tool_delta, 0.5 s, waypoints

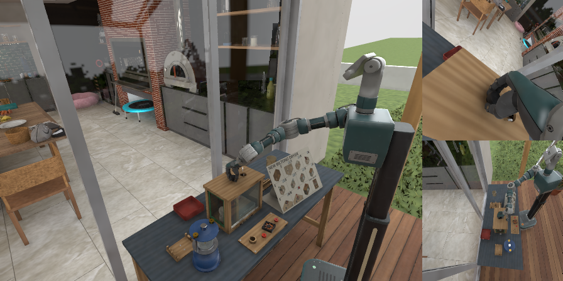R 84 781 1136, 3 100 1, -68 1 74, 16, tips 15 28 125, 24 59 125, 6 59 126, -10 43 56, -22 42 51. Base. Camera 1803, -2 43 90, 100 5 0

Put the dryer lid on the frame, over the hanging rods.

R501500506500500500486t501514496i499493497m499493497r500500500l500500500 B500500500
